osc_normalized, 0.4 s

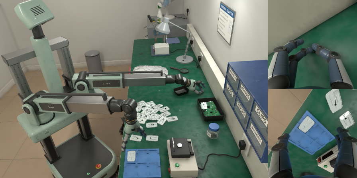R 667 90 853, 0 0 -100, 0 100 0, 126, tips 0 -75 146, 12 74 147, -12 74 147. L 602 868 767, 41 70 -58, 43 -71 -55, 8, tips 0 7 144, 12 -31 147, -12 -4 144. Camera 1337 -422 1738, -65 53 -54, 67 73 -9

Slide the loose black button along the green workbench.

[0.000, 0.000, 0.000, 0.000, 0.000, 0.000, -1.00, 0.000, 0.000, 0.000, 0.000, 0.000, 0.000, 0.000, 0.000, 0.000, 0.003, -0.002, 0.002, 0.000, 0.000, 0.000, 0.87, 0.000, 0.000, 0.000, 0.000, 0.000, 0.000, 0.000, 0.000, 0.000]
